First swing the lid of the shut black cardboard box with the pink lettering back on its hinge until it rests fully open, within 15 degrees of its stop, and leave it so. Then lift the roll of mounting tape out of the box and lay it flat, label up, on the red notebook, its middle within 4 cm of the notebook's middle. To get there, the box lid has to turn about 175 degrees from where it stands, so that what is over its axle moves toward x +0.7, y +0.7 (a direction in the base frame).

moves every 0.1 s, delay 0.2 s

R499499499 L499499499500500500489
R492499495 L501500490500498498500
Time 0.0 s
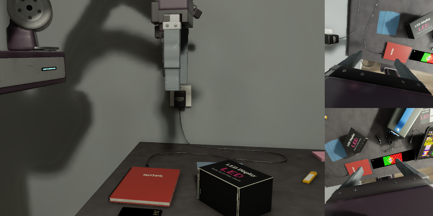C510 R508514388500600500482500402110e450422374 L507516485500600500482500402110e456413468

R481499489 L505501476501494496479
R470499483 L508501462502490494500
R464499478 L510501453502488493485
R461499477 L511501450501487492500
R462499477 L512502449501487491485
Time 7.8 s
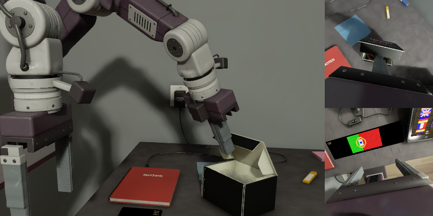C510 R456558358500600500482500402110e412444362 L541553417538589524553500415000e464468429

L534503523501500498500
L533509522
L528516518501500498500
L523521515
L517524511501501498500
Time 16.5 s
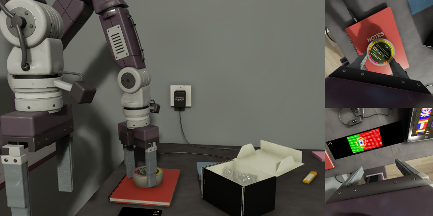C510 R456558358500600500482500402110e412444362 L486583440504600503568499427075e458457445

hold
L499499500500500500520
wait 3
L500498500
L500488500
L499477500
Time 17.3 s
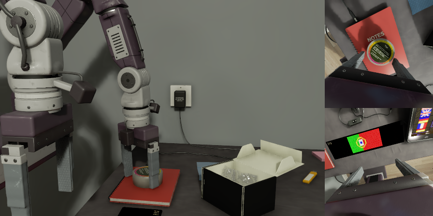C510 R456558358500600500482500402110e412444362 L486583440504600503568500427095e457457445

L497468501
L494465501
L491464502
L490466502
L493479502
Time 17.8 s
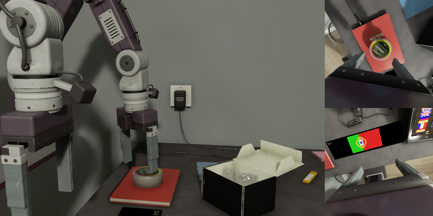C510 R456558358500600500482500402110e412444362 L485569441504600503568499427095e444449448

L496492501
hold
L500500500
hold
hold
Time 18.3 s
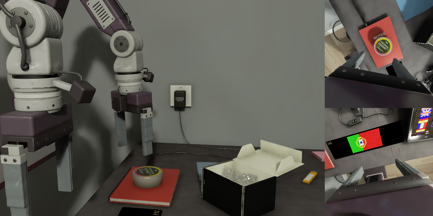C510 R456558358500600500482500402110e412444362 L482562441504600503568499427095e438447449

hold
hold
hold
hold
hold
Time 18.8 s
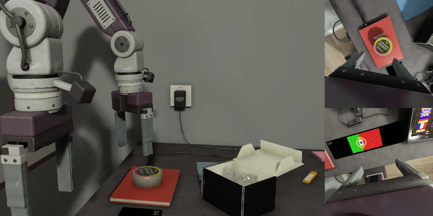C510 R456558358500600500482500402110e412444362 L483562441504600503568500427095e438447449

hold
hold
hold
hold
hold
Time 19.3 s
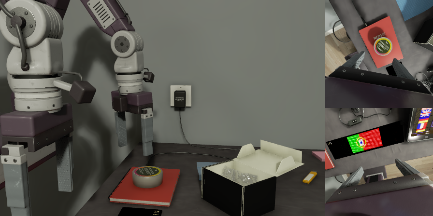C510 R456558358500600500482500402110e412444362 L483562441504600503568500427095e438447449

done
